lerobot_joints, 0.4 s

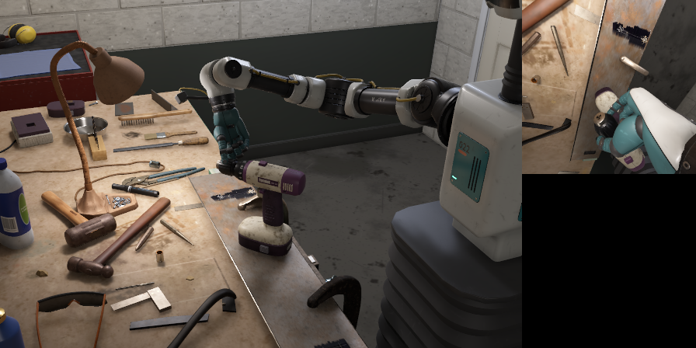R joints 21 70 89 98 -112 126, 389 -466 1117, 22 85 -49, -40 -38 -83, 26, tips 14 19 124, 14 74 126, 6 45 62, -11 43 56, -22 42 51. Torso joints 442. Camera 765 757 1800, -31 -82 -48, -94 35 1
{"j1.pos": 20.5, "j2.pos": 70.1, "j3.pos": 89.1, "j4.pos": 98.3, "j5.pos": -112.2, "j6.pos": 125.6, "grip.pos": 27, "thumb_x.pos": 14.4, "thumb_y.pos": 18.9, "thumb_z.pos": 124.3, "index_x.pos": 14.5, "index_y.pos": 74.0, "index_z.pos": 125.6, "middle_x.pos": 6.3, "middle_y.pos": 44.9, "middle_z.pos": 62.3, "ring_x.pos": -10.5, "ring_y.pos": 43.0, "ring_z.pos": 55.9, "little_x.pos": -22.0, "little_y.pos": 41.6, "little_z.pos": 50.6, "t1.pos": 442.2}

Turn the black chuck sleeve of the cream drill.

{"j1.pos": -1.4, "j2.pos": 85.2, "j3.pos": 81.5, "j4.pos": 130.6, "j5.pos": -84.4, "j6.pos": 99.0, "grip.pos": 33, "thumb_x.pos": 15.4, "thumb_y.pos": 14.2, "thumb_z.pos": 124.4, "index_x.pos": 15.0, "index_y.pos": 78.8, "index_z.pos": 125.6, "middle_x.pos": 6.3, "middle_y.pos": 43.4, "middle_z.pos": 73.1, "ring_x.pos": -10.4, "ring_y.pos": 41.1, "ring_z.pos": 63.1, "little_x.pos": -21.2, "little_y.pos": 39.5, "little_z.pos": 56.7, "t1.pos": 442.3}
